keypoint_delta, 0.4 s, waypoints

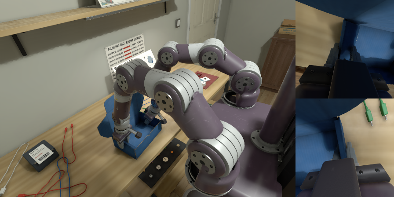R -64 728 762, -33 90 29, 58 -5 81, 14. L -189 689 568, -13 98 13, 58 -3 81, 33. Base. Camera 751, -5 58 81, 100 9 0

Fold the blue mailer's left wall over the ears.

R501509495506497522489496499 L503527490465487521474488537 B500500500
